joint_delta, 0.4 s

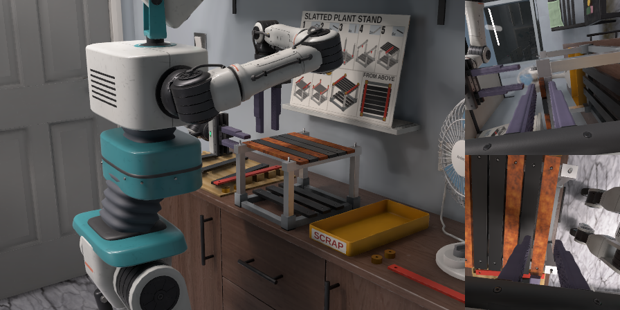R joints 104 10 -88 93 -76 93 -10, 401 18 250, 0 0 -100, -100 -6 0, 42. L joints 68 68 -106 99 10 57 -42, 397 129 183, 7 -100 0, 0 0 -100, 23. Torso joints 387. Base. Camera -528 -1361 642, 49 83 -27, 86 -51 -2

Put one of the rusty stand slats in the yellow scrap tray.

L503502501504499499503477 B500500500
